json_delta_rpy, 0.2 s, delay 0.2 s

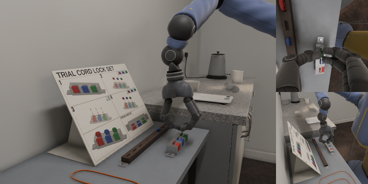R 479 114 51, -17 -5 -98, -95 -27 17, 0, tips 0 -12 159, 15 11 160, -15 11 160. Camera 47 806 334, 67 -72 -18, -73 -69 1

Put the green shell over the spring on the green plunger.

{"arm": {"position": {"x": 0.1, "y": 0.7, "z": -2.7}}}
